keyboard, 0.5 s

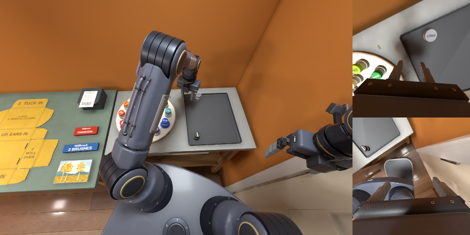R 320 415 113, 0 100 0, 93 0 -38, 110. L 61 639 536, 0 100 0, 91 0 -41, 44. Base. Head 22 58. Camera 728, 0 85 53, 100 0 0

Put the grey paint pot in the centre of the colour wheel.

L> d66 f14 w43 e2
